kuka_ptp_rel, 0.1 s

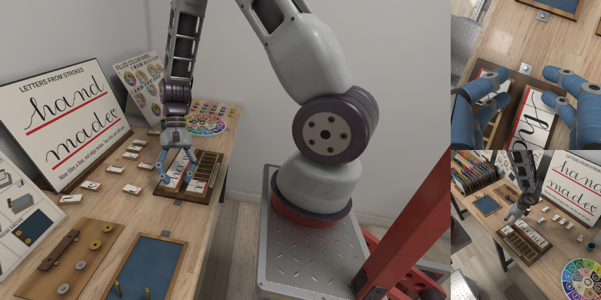R joints 27 41 125 30 41 -77, 594 -86 71, -18 46 -87, 92 39 1, 39, tips 18 -27 147, 18 28 147, -18 28 147, -18 -30 147. Torso joints 472. Base. Camera 399 419 521, 10 -84 -54, -98 -18 9

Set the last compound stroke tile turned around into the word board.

PTP_REL {A1 -3.30, A2 0.53, A3 -2.76, A4 -3.39, A5 1.08, A6 0.30}
GRIP(34.6)
SET_thumb({thumb_x 0.0, thumb_y 1.7, thumb_z -0.5})
SET_index({index_x 0.0, index_y -1.6, index_z -0.4})
SET_middle({middle_x 0.0, middle_y -2.1, middle_z -0.4})
SET_ring({ring_x 0.0, ring_y 1.8, ring_z -0.4})
